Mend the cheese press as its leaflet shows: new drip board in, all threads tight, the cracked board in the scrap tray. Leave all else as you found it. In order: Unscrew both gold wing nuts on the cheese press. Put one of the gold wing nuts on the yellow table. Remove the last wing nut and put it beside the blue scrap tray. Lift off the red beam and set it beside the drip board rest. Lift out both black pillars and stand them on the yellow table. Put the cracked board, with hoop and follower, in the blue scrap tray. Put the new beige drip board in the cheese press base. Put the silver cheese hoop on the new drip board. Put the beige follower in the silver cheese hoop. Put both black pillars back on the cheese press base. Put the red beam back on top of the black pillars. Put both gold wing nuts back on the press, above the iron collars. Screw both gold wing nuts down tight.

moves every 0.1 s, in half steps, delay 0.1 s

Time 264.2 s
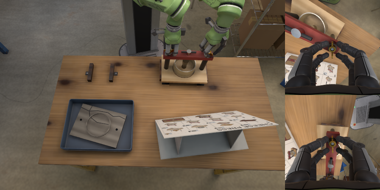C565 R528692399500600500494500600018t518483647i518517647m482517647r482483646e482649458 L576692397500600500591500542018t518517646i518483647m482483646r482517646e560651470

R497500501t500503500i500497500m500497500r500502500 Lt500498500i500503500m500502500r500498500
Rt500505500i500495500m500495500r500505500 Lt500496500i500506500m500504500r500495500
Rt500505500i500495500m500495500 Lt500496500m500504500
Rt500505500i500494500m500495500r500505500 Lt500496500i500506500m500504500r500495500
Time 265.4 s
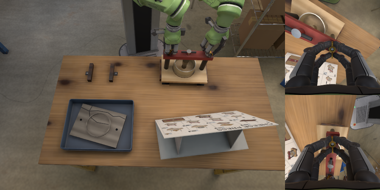C565 R528692399500600500494500600000t518493646i518507646m482507646r482493646e482649458 L576692397500600500591500542000t518507646i518492646m482493646r482507647e560651470

R499498502498504499500 L499498502500504500500t500468477i500546463m500544463r500455462
R499496502498526499500 L499496502500526500500t500469477i500545463m500543464
R499496502500552500500t500532477 L499496502500552500500t500470478
R499496502500572500500 L499496502500572500500
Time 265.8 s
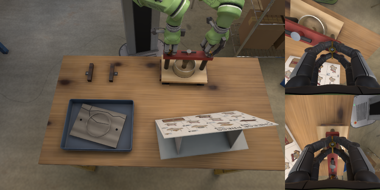C565 R528692399500600500513500599000t518494646i518507646m482506646r482493646e482650458 L576692397500600500597500523000t518506645i518493646m482493645r482506646e560650470

R499496502500584500500 L499496502498586499500
R499496502500594500500 L499496502498594499500
R499496502498598499500e502506496 L499496502500598500500e501492498
R498496504498600499500 L499496502500600500500
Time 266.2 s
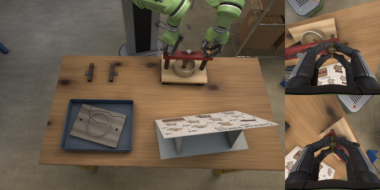C565 R528692399500600500566500575000t518494646i518507646m482506646r482493646e482652457 L576692397500600500594500465000t518506645i518493646m482493645r482506646e560648471

R498496504500600500500 L499496502498600499500
R499496502500598500500 L499496502498600499500
R498496504500596500500 L499494502500598500500
R500496504500592500500 L499494502500592500500e500468500
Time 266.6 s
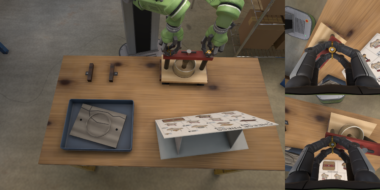C565 R528692399499600500600501503000t518494646i518506646m482506646r482494646e483655456 L576692397500600501538501407000t518505645i518493646m482493645r482506646e559644471

R501496503500588500500 L499494502499588502500
R500496504498580499500 L501494503497582501500
R501496503498574499500 L501494503498576499500t500474481m500538467
R501496503500566500500 L499496502500570500500t500477484i500550461m500535470r500450460
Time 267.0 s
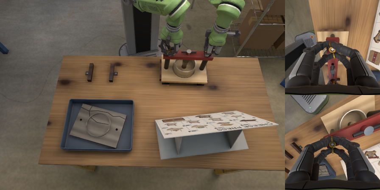C565 R528693399500600500587500451000t518493646i518506646m482507646r482494646e483657456 L576692397500600500487500401000t519500642i518486648m482500643r482514648e559640472

R499496502500558500500i500457465 L499498502500564500500t500480485i500553459m500531474r500446458
R498496499500548500500 L503494499497554501500t498480486m500522483r500444455
R497496497499538502500m500455462r500541466 L505492498497542503500t496482487i500553458m500522480
R497496497499526502500 L505494498497528503500t495481487m500519485r500449458
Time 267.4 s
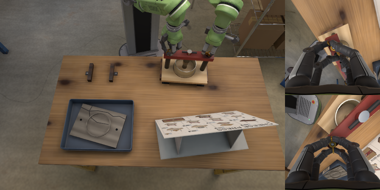C565 R529692400500600501560501420000t518492646i518505646m482508646r482496645e484657455 L576692398500600501446501416000t522501643i518487648m482512632r482511648e559638472

R495496496498516499500 L501496498498516499500i501551458m500518488r500451460
R494496498498510499500t501535476i500459467r500540467 L496496498498510499500
L496496498
Li501550458m500518490
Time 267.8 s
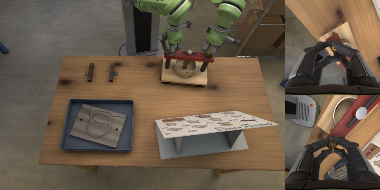C565 R529692400500600500555500416000t518491646i518504646m482508646r482495645e484658456 L576692398499600501440500420000t522502643i518488648m482512631r482511647e560638472

Li502550457
R493496497500504500500 L496496500499504497500i502550457
R493496497500516500500 L496496500499516497500i502550457
R493496497499530502500 L496496500498530499500t494478486i502550457
R493496497497536501500 L496496500498536499500i503550457
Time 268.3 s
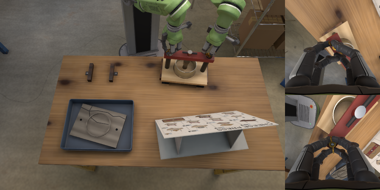C565 R529692400500600501546501411000t518491646i518504646m482509646r482496645e484657456 L576692397500600501432500426000t523502643i518489648m482512631r482512648e559637472

R493496497497534501500 L494496499498534499500i503550456r500450460
R493496497500522500500i500461468m500454461r500539467 L491496501500522500500t492477485i503550457
Li504549457
Li504549457
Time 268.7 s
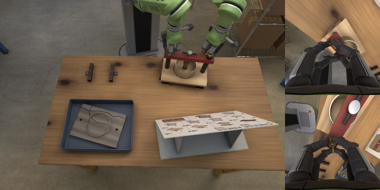C565 R529692400500600501533501406000t518490647i518503645m482509646r482496645e484657456 L577692397500600500423500436000t525503644i518490648m482512631r482512648e560637472

R493496497497506501500 Lt490476484i505549456
Li505549456
Li505549456
R493496497500502500500 Lt493480487i502541470m500514493r500458472
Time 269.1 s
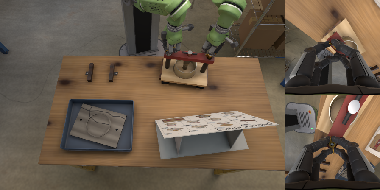C565 R529692400500600501533501405000t518490647i518503645m482509646r482496645e484658456 L577692397500600500424500436000t525503644i518490648m482512631r482513648e560637472

R493496497500494500500t501537475i500462470r500539468 L488496502500494500500t498493497i502516493m500505498r500483494
R493496497497488501500 L486496496500480500500t500501500i500499500m500501500r500499500
R493496497497484501500 L487496494501472498500t500502500i500499500m500500501r500500499
R491496496497484501500i500460468m500454461r500540467 L489496495499466497500t499503500i500499499m500499500r500500499
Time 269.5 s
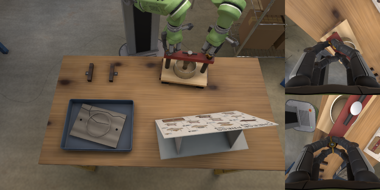C565 R529692400500600501541500409000t518492646i518505646m482508646r482495645e484657456 L576692396500600501433500426001t525503644i518486649m482511632r482516650e559637471

R491496496500490500500 L490496493498464499500t499504501i500500499m500498500r500500499
Ri500458466r500541466 L492494494500466500500t498508501i500497498m500491504r500502498
L495484496500478500500t496512502i500495498m500482510
L496476498500488500500t496509502i500496498m500480512r500502498
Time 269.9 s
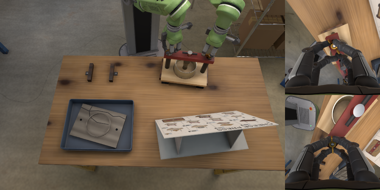C565 R529692400501600501545501410000t518493646i518505646m482507646r482494646e483657456 L575690395500600500452500413012t523512645i518484647m482504636r482517647e559638470

L497474501500476500500t496505502i500499500m500483510
L497478501500456500500m500488506r500500499
L500480500500446500500m500493503r500499500
L501484498502444501500t499500500m500496501
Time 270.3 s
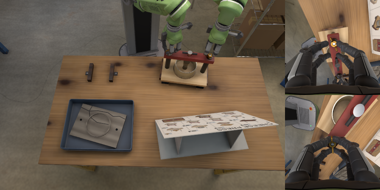C565 R529692400500600501544501410000t518493646i518505646m482507646r482494646e483657456 L575686395500600500478499403018t519517647i518482647m482486646r482518646e559637469

L503486493501446498500m500497501
L504486491501450498500
L502492494500468500500
hold
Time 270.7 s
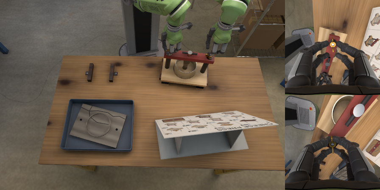C565 R529692400500600501544501410000t518493646i518505646m482507646r482494646e483657456 L577683393500600500510500401018t519516647i518483647m482483647r482517647e560636467

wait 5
L495498502
hold
hold
hold
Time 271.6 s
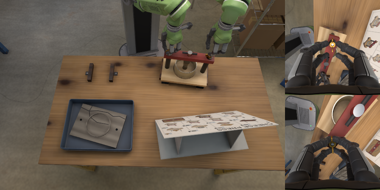C565 R529692400500600501544501410000t518493646i518505646m482507646r482494646e483657456 L577683393500600500512500401018t519516647i518483647m482483647r482517647e560637467

L493514501501496498500
L493530501501494498500
L493538501
L495534502500498500500
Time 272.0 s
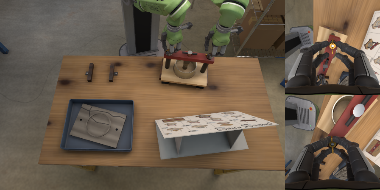C565 R529692400500600501544501410000t518493646i518505646m482507646r482494646e483657456 L576689393500600500515500401018t519516647i518483647m482483647r482517647e560640467

L497522503
L497506501
hold
hold
Lt500495500i500506500m500505500r500495500
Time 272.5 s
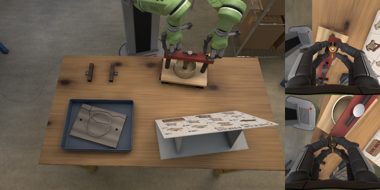C565 R529692400500600501544501410000t518493646i518505646m482507646r482494646e483657456 L576692393500600500515500401018t519516647i518483647m482483647r482517647e560641467

hold
Lt500495500i500506500m500506500r500495500
Lt500495500i500506500m500506500r500495500
Lt500495500i500506500m500506500r500495500
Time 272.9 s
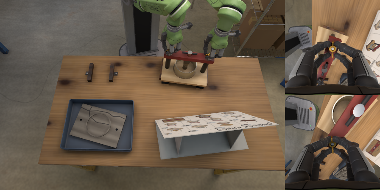C565 R529692400500600501544501410000t518493646i518505646m482507646r482494646e483657456 L576692393500600500515500401005t519511647i518489647m482489647r482512647e560641468

Lt500495500i500506500m500506500r500495500
Lt500500499i500505500m500503500r500494500
Lt500493497i500511495m500511495r500490496
Lt500479489i500529482m500529482r500472483
Lt500468479i500543465m500543466r500458467
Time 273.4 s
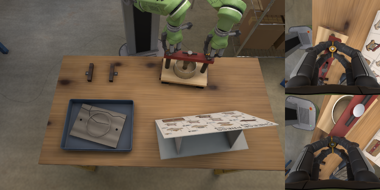C565 R529692400500600501545501410000t518493646i518505646m482507646r482494646e483657456 L576692393500600500515500401000t519509647i518493647m482493647r482508647e560641467

Lt500466476i500545461m500545462r500455462
Lr500456463
L497496503500506500500
L497496503500520500500r500457464
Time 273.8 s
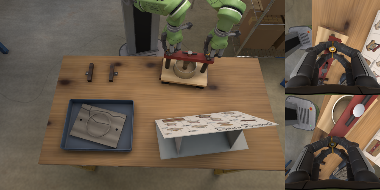C565 R529692400500600501544501410000t518492646i518505646m482507646r482494646e483657456 L576692393500600501513501401000t519507646i518494646m482494646r482507646e560641468

L497496503500528500500t500468477
L497496501498530499500
L497496501498530499500t499470478m500541465r500454462
L497496501500526500500
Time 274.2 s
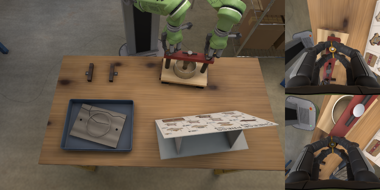C565 R529692400500600501545501410000t518493646i518505646m482507646r482494646e483657456 L576692393500600500494500400000t519504645i518491647m482498645r482511647e560641468

L497496501500520500500t499472480i500548460m500538467
hold
hold
R493496497497510501500 L496496500500494500500
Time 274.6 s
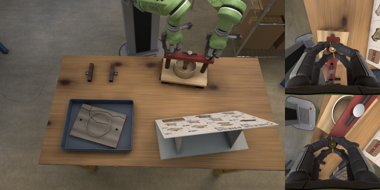C565 R529692400500600501545501410000t518493646i518505646m482507646r482494646e483657456 L576692393500600500488500401000t519503644i518490647m482499645r482512647e560640468

R493496497497522501500 L496496500500480500500t500474481m500537468r500451460
R493496497499526502500 L496496500501476498500
R493496497499528502500i500460468r500540468 L497496501501478498500
R493496497499528502500 L497496501498486499500t499471480i500548459m500540466r500453461
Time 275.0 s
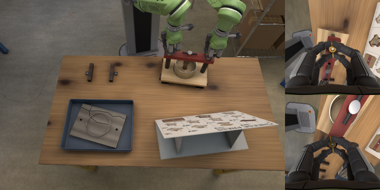C565 R529692400500600501529501404000t518491647i518503646m482509646r482496645e484658456 L576692393500600501506501400000t519505645i518492646m482496646r482508646e560641467

R493496497497524501500 L497496503498494499500
L497496503500498500500
R493496497499508502500t501537474i500462469m500453460r500538469
hold
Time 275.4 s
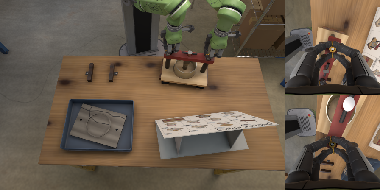C565 R529692400500600501521501402000t518490647i518503646m482509646r482496645e484658456 L576692393500600501509501400000t518506645i518493646m482495646r482508646e560641468

hold
hold
hold
R493496497497516501500
R493496497497526501500
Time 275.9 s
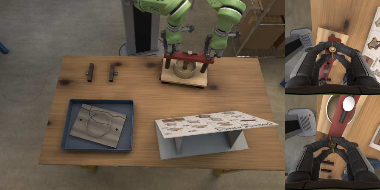C565 R529692400500600501518501402000t518490647i518503646m482509646r482496645e484658456 L576692393500600501509501400000t518506645i518493646m482495646r482508646e560641468

R493496497499530502500i500463470
R493496497499526502500
R493496497499518502500
Ri500463471m500452459r500537470
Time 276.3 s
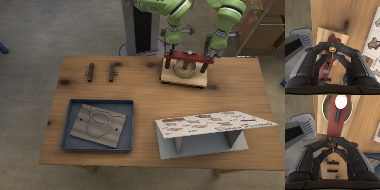C565 R529692400500600501504501400000t517489647i518502645m482510646r482497645e484657456 L576692393500600501509501400000t518506645i518493646m482495646r482508646e560641468

hold
hold
R493494497497492501500t501521489i500480488m500471484r500521488 L497494501t500484492i500528484m500524486r500473485
R493494497497478501500t500501500i500499500m500499500r500501500 Lt500499500i500501500m500501500r500499500
R493492497498472499500t500499500i500501500m500501500r500500499 L497492501t500501500i500499500m500499500r500501500
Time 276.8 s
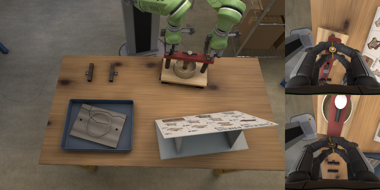C565 R529692400500600501509501400000t517490647i518503646m482509647r482495646e484657456 L576692393500600501509501400000t519506646i518492647m482495646r482508646e560641467

R493490497500472500500t500498500i500500499m500502500r500500499 L497490503t500501499i500499499r500501499
R494476498499482502500t500498500i500500499m500503500r500501498 L497476503t500501499i500499499m500499499r500501499
R493462501499490502500t500497500i500501499m500504500r500502498 L498462504500496500500t500502499i500499499m500499499r500502499
R487458514500478500500t500492500i500512499m500508500r500494498 L510458517500482500500t500509500i500491500m500489500r500508500
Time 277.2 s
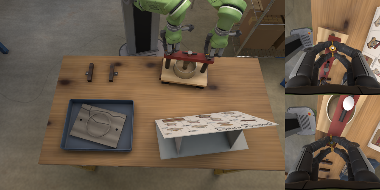C565 R529689399500600500525500403003t517487647i518506646m482512647r482490647e484653456 L576689393500600500509500400003t519509646i518490647m482492646r482511646e560639467

R480464526500462500500t501487500i500518500m500513500r500485500 L523464532500468500500t500515501i500486500m500484500r500514501
R475472533500454500500t501484500i500522501m500517500r500480501 L531472544500454500500t500518501i500482500m500480501r500518501
R473480536500450500500t501483499i500521501m500518500r500479501 L534478547500446500500t500519500i500481500m500480500r500519500
R473486536502446501500t500483500i500520501m500519500r500480501 L536484548502444501500t500518500i500481500m500481500r500519500
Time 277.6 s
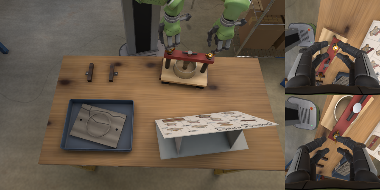C565 R525682404500600499550499414036t518472647i518524646m482526647r482476646e479647462 L581682400500600500536500407034t519525646i518476646m482476647r482526647e562639473

R472488536501446503500t500487500i500516500m500515500r500484500 L538488549502444501500t500515500i500484500m500484500r500515500
R472490534501454503500t500493500 L535490546503454499500r500509500
R475492533502464501500 L529492539503466499500
R482494521502478501500 L516494522500482500500
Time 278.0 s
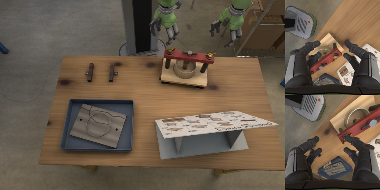C565 R519679412500600500578500437068t518457647i518542647m482542647r482459647e473644469 L589679409500600500567500426068t519542646i518458647m482458647r482542647e564639479

Rr500499500 L505496509500494500500
hold
Re502500496 Le498486499
L497500501
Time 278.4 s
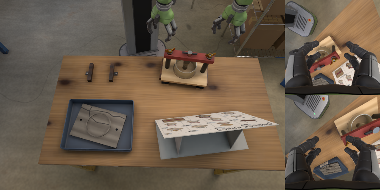C565 R518679413500600500582500443069t518457647i518543647m482543647r482458647e473644469 L591679411500600500571500430070t519543646i518457647m482457647r482543647e564638480

hold
hold
hold
hold
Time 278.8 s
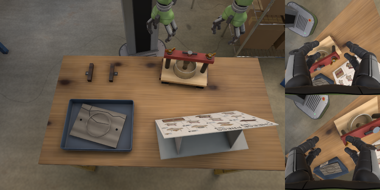C565 R518679413500600500582500443069t518457647i518543647m482543647r482458647e473644469 L591679411500600500571500430070t519543646i518457647m482457647r482543647e564638480

hold
hold
R497500501 L502498501
L501498503
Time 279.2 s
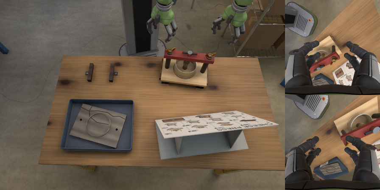C565 R518679413500600500582501443069t518457647i518543647m482543647r482458647e473644469 L591679411500600500571500430070t519543646i518457647m482457647r482543647e564638480

hold
hold
hold
hold
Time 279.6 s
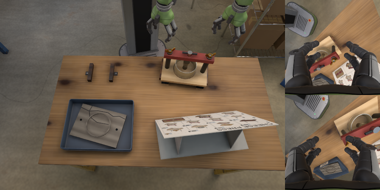C565 R518679413500600500582501443069t518457647i518543647m482543647r482458647e473644469 L591679411500600500571500430070t519543646i518457647m482457647r482543647e564638480

hold
hold
hold
hold
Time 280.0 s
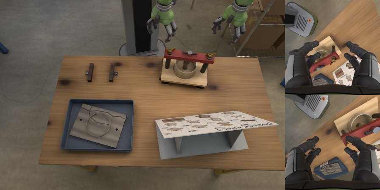C565 R518679413500600500582501443069t518457647i518543647m482543647r482458647e473644469 L591679411500600500571500430070t519543646i518457647m482457647r482543647e564638480

hold
hold
hold
hold
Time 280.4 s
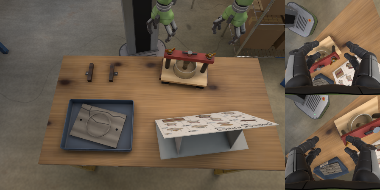C565 R518679413500600500582501443069t518457647i518543647m482543647r482458647e473644469 L591679411500600500571500430070t519543646i518457647m482457647r482543647e564638480

done
